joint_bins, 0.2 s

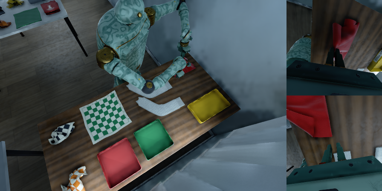R joints 85 1 -86 81 -133 94 -12, 471 109 86, 1 22 -97, 89 -44 -9, 16. L joints 101 74 -103 129 98 -81 -35, 426 295 107, 19 -10 -98, 88 -42 22, 6. Torso joints 257. Base. Camera 587 -554 1005, -24 35 -91, 83 56 0

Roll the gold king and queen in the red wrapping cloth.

128 128 128 128 128 128 128 37 114 145 124 141 98 148 123 10 128 128 128 128
